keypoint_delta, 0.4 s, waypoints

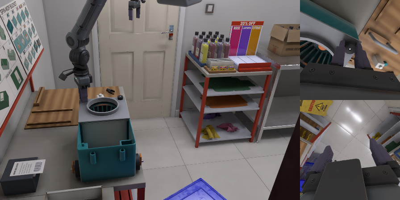R -104 407 2065, 0 100 0, 48 0 88, 94. L -296 601 1101, 0 100 0, -48 0 88, 26. Base. Camera 795, 2 48 88, 100 -4 0

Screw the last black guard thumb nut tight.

L500500500535500491464500508 B500500500
